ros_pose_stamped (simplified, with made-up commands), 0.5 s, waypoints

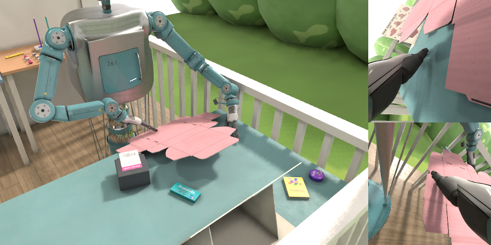R 244 -22 737, -1 -3 -100, 31 95 -3, 29, tips 55 104 74, 26 141 100, 5 154 101. L 532 382 744, 27 7 -96, -75 64 -16, 28, tips 55 -104 74, 26 -141 100, 4 -153 102. Base. Camera 1408 -536 1628, -69 48 -55, 58 81 -2
right_pose: {position: {x: 0.2438, y: -0.0223, z: 0.7374}, orientation: {x: -0.155, y: -0.988, z: 0.015, w: 0.000}}
right_gripper: {position: 0.0287}
right_thumb: {thumb_x: 0.0551, thumb_y: 0.1038, thumb_z: 0.0743}
right_index: {index_x: 0.0264, index_y: 0.1408, index_z: 0.1004}
right_middle: {middle_x: 0.0049, middle_y: 0.1544, middle_z: 0.1013}
left_pose: {position: {x: 0.5324, y: 0.3816, z: 0.7435}, orientation: {x: -0.421, y: 0.896, z: -0.025, w: 0.139}}
left_gripper: {position: 0.0282}
left_thumb: {thumb_x: 0.0554, thumb_y: -0.1039, thumb_z: 0.0740}
left_index: {index_x: 0.0264, index_y: -0.1408, index_z: 0.1004}
left_middle: {middle_x: 0.0042, middle_y: -0.1534, middle_z: 0.1021}
base: {forward: 0.0000, left: 0.0000, turn_left: 0.000}

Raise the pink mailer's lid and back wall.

right_pose: {position: {x: 0.2438, y: -0.0226, z: 0.7365}, orientation: {x: -0.155, y: -0.988, z: 0.018, w: 0.002}}
right_gripper: {position: 0.0279}
right_thumb: {thumb_x: 0.0545, thumb_y: 0.1037, thumb_z: 0.0744}
right_index: {index_x: 0.0271, index_y: 0.1433, index_z: 0.0970}
right_middle: {middle_x: 0.0039, middle_y: 0.1522, middle_z: 0.1035}
left_pose: {position: {x: 0.5496, y: 0.3433, z: 0.7394}, orientation: {x: -0.280, y: 0.948, z: -0.065, w: 0.135}}
left_gripper: {position: 0.0284}
left_thumb: {thumb_x: 0.0554, thumb_y: -0.1038, thumb_z: 0.0741}
left_index: {index_x: 0.0271, index_y: -0.1432, index_z: 0.0971}
left_middle: {middle_x: 0.0048, middle_y: -0.1525, middle_z: 0.1026}
base: {forward: 0.0001, left: -0.0002, turn_left: 0.000}
